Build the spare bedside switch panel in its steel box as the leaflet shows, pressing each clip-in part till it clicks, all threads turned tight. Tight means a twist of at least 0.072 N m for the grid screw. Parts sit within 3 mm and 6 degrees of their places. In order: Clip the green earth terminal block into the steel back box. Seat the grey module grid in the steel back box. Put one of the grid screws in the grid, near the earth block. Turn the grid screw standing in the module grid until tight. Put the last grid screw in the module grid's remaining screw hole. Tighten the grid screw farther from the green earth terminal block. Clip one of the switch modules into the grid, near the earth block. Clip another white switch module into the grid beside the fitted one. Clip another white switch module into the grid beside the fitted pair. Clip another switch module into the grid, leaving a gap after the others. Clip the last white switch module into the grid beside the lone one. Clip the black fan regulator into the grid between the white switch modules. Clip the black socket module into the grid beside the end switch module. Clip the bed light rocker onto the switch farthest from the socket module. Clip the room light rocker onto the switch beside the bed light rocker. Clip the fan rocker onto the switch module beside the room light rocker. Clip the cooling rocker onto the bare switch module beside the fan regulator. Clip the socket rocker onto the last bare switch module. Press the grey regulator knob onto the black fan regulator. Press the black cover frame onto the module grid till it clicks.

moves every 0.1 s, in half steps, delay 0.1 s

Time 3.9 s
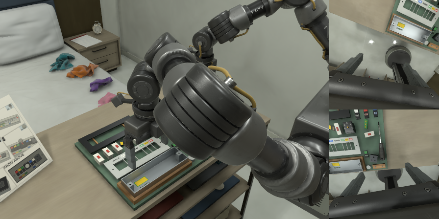C536 R534653488500600500567500575110e598559487 L489636388500600500566500575110e512558329

hold
B505500498
B518500493
B534500488
B545499484
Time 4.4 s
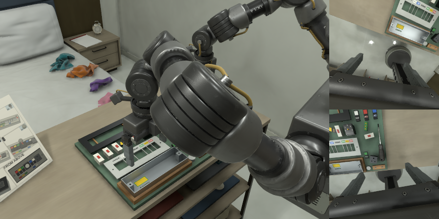C536 R532652490500600501567500574110e596558489 L487636391499600501567500574110e509558332

B545499484
B534500488
B517500495
hold
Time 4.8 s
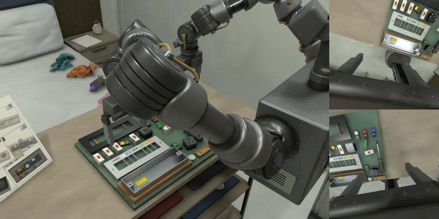C536 R521654508501600499570500571110e588559502 L472637411501600499570500571110e494558348

hold
hold
hold
hold
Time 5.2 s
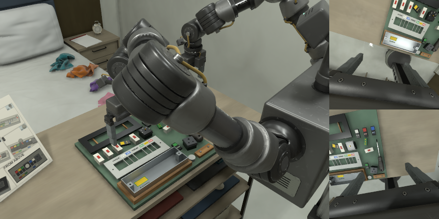C536 R525651505499600501570500571110e588558502 L475635407499600501570500571110e493558349

hold
hold
hold
hold
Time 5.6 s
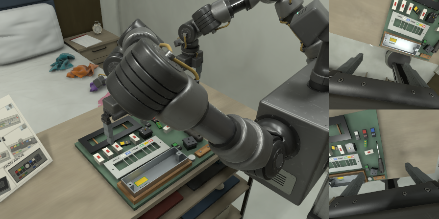C536 R523653507500600500570500571110e587559503 L473637410500600500570500571110e493558350

hold
hold
L496500499
L497498490502498499500
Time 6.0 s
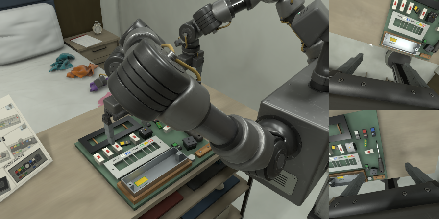C536 R523653507500600500570500571110e587559502 L473637410500600500570500571110e493558349

L495496483502496501500
L491498475504496501500e507506473
L486500471506496500500e511506464
L485502467506494500500e511512458
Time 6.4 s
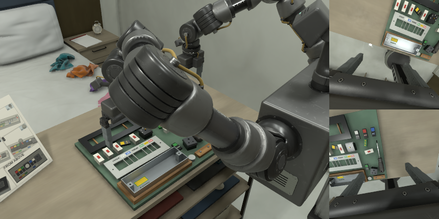C536 R523653506500600500570500571110e587559502 L472636406500600502568498573110e494559346

L485502460508492500500e510516452
L486504454508492500500e510522445
L485508450510492499500e511526441
L485514450512492499500e513534439
